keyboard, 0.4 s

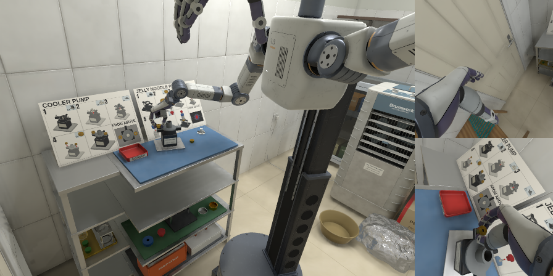R -216 537 1131, 0 100 1, -99 0 14, 18, tips 18 30 124, 24 63 125, 7 63 125, -9 41 57, -22 41 52. L 25 29 378, 0 100 0, 98 0 22, 96, tips 15 12 123, 21 -106 124, 4 -106 125, -13 -107 122, -28 -104 102. Camera 676, 3 47 88, 100 -6 0

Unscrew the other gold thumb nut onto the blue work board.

R> f1 e45 z6 thumb 1 -8 1 index 1 6 1 middle 0 5 1 ring 0 -1 2
